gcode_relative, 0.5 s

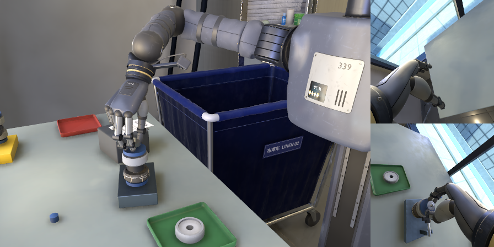R 524 -192 145, 0 -1 -100, 83 56 0, 26, tips 16 26 125, 24 67 125, 6 67 125, -10 41 58, -22 41 53. L 466 362 229, 0 0 -100, -100 0 0, 96, tips 15 12 123, 21 -106 124, 4 -106 125, -13 -107 122, -28 -104 102. Base. Camera 764 430 465, -48 -79 -39, -85 52 -1

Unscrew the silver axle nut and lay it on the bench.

T1 G91 G1 X0.2 Y0.5 Z1.0 A0.2 B0.0 C-50.1 S26.1
T1 M100 (thumb) -1.2 0.2 -0.6
T1 M100 (ring) 0.1 -1.3 5.2
T1 M100 (little) 0.8 -1.0 3.9
